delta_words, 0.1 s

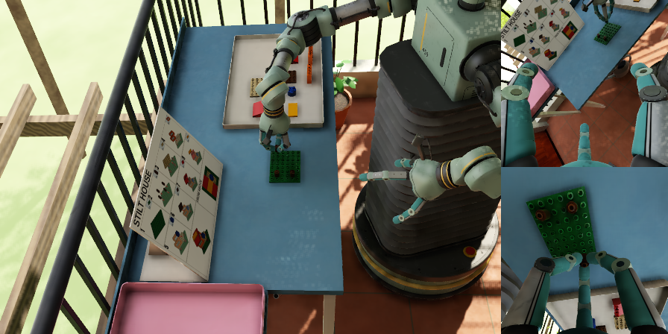R -34 1275 1178, 0 100 0, -69 0 72, 10, tips 0 -12 146, 10 6 146, -12 7 146. L 233 1053 821, -68 64 36, 49 2 87, 142, tips 0 82 147, 71 -41 147, -71 -41 147. Base. Camera 1332, -7 76 65, 100 9 0

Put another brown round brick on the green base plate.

R down 3 away 1 close 10t500514492i481490488m518490489 L right 0 B500500500
